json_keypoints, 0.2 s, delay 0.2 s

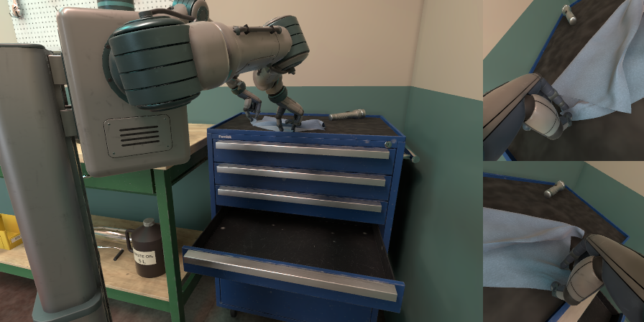R 601 234 403, 5 26 -97, 97 -25 -2, 13, tips 15 24 122, 15 69 123, 6 36 87, -9 32 79, -18 32 70. L 602 491 401, -1 -1 -100, -100 -1 1, 0, tips 16 -39 119, 17 -58 121, 7 -32 77, -8 -29 69, -17 -30 60. Camera -15 -597 606, 43 85 -30, 89 -46 -2
{"right": {"points": [595.7, 202.9, 518.4, 585.2, 238.0, 402.9, 617.3, 229.8, 402.3], "thumb": [15.1, 24.3, 121.8], "index": [14.8, 68.8, 122.7], "middle": [6.1, 36.2, 86.9], "ring": [-8.7, 31.7, 78.6], "little": [-18.0, 31.9, 70.4]}, "left": {"points": [603.1, 492.7, 520.8, 591.7, 491.2, 401.0, 611.7, 491.3, 400.7], "thumb": [15.9, -39.2, 119.0], "index": [16.7, -58.0, 121.1], "middle": [6.7, -32.1, 76.6], "ring": [-7.9, -28.7, 68.7], "little": [-16.8, -30.2, 60.3]}}

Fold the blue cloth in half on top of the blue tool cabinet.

{"right": {"points": [597.2, 204.0, 513.0, 590.3, 237.3, 397.3, 614.3, 231.2, 396.7], "thumb": [15.2, 29.3, 121.9], "index": [15.4, 62.1, 122.3], "middle": [5.7, 36.1, 86.9], "ring": [-8.7, 31.2, 77.8], "little": [-17.7, 32.1, 71.0]}, "left": {"points": [605.2, 493.4, 513.9, 593.1, 491.8, 394.2, 613.1, 491.9, 393.8], "thumb": [19.0, -60.8, 108.6], "index": [20.6, -36.7, 112.9], "middle": [6.7, -32.4, 71.6], "ring": [-7.9, -28.8, 64.8], "little": [-16.0, -31.4, 58.3]}}
